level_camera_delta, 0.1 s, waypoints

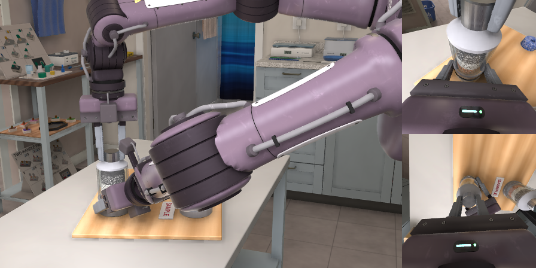R -185 326 981, 0 100 0, 99 0 16, 31. L -183 436 978, -52 52 67, 79 0 61, 69. Base. Camera 463, 0 28 96, 100 0 0

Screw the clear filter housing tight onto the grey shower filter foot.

R499502501500598500493 L500501499499499499492 B500500500
